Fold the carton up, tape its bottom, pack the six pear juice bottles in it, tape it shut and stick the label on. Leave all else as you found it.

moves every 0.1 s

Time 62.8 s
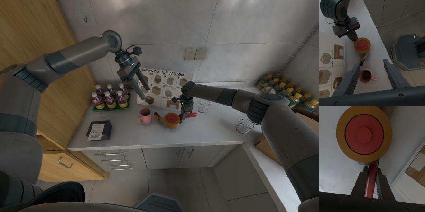C547 R542664376501600501487499599022e598573314 L484596360541591491479500402065e382556330 E512546

R468423490e492457510
R456425487
R450427486
R449430486
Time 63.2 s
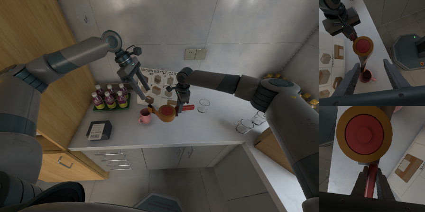C547 R531641373501600501487499599021e595560317 L484596360541591491479500402065e382556330 E512546

R451435486
R460446488e474472509
R470460490e479480506
R483475493
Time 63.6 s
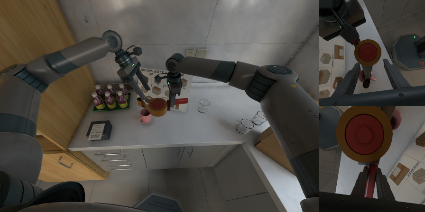C547 R518625370501600501487500599021e587551320 L484596360541591491479500402065e382556330 E512546

hold
hold
hold
R500497499
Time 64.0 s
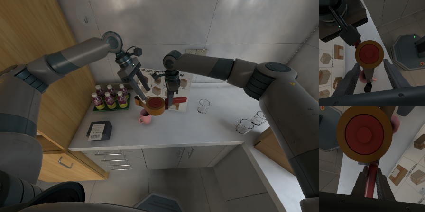C547 R516622369501600500487500599021e586550320 L484597360541591491479500402065e382556330 E512546

hold
R500497499499500502500
R500493498e498496501 L501495498
R501487498e498489501 L501488499
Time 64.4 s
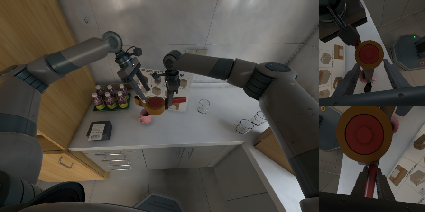C547 R516622369500600500487500599021e586551320 L484597360541591491479500402065e382557330 E512546

R501478498e499479500 L501479499e502482501
R501469498e499473500 L501470498e502475501
R500461498e499468500 L501462498e503469502
R500459498e499466500 L501460498e503467502
